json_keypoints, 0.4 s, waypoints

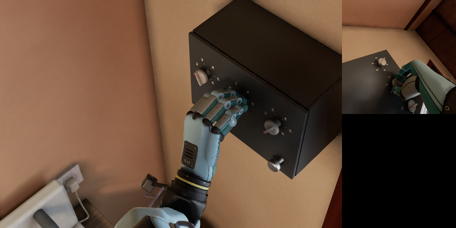R 607 -511 1235, -35 -94 0, 38 -14 91, 19, tips 15 29 124, 21 65 125, 4 61 125, -12 58 122, -28 60 109. Camera 395 62 2014, 31 -52 -80, -90 -43 -6
{"arm": {"points": [649.5, -398.8, 1234.6, 600.0, -508.5, 1217.1, 614.9, -514.0, 1252.8], "thumb": [14.9, 29.0, 124.5], "index": [21.2, 65.0, 125.2], "middle": [3.9, 61.2, 124.7], "ring": [-12.5, 58.3, 121.9], "little": [-27.9, 59.8, 109.4]}}

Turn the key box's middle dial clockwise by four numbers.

{"arm": {"points": [659.0, -374.4, 1234.2, 606.2, -482.7, 1210.0, 627.9, -490.8, 1258.7], "thumb": [15.3, 21.0, 124.5], "index": [21.2, 73.5, 125.3], "middle": [3.9, 71.3, 124.8], "ring": [-12.5, 69.6, 121.9], "little": [-28.0, 70.1, 109.4]}}
